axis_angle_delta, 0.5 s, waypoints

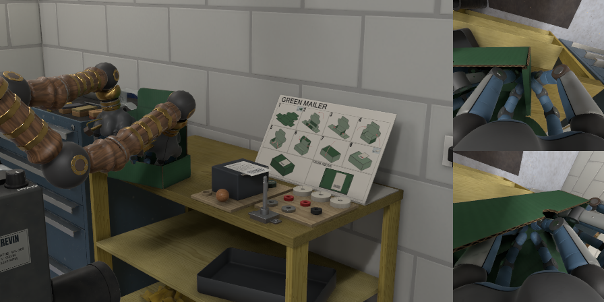R 757 -4 24, -2 61 -79, 44 71 54, 15, tips 0 -15 176, 20 0 178, 0 19 179, -19 1 178. L 723 85 30, 14 -2 -99, -85 51 -13, 9, tips 0 16 172, 13 -3 170, 2 -13 171, -13 5 171. Base. Camera -244 -1490 573, 64 72 -27, 74 -67 0

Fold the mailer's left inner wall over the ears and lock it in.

right position: -0.1 0.1 -1.3; rotation: -0.23 0.95 -0.19 0.6; gripper: 4.8; thumb: 0.0 -3.3 1.2; index: 0.0 0.0 0.0; middle: 0.0 0.0 0.0; ring: -0.2 -0.2 0.1
left position: 0.1 -0.1 -0.4; rotation: -0.40 0.91 -0.11 0.5; gripper: 1.0; thumb: 0.0 0.1 0.0; index: 0.1 0.0 0.0; middle: 0.0 -0.1 0.0; ring: -0.1 0.0 0.0
base: 0.0 0.0 0.0
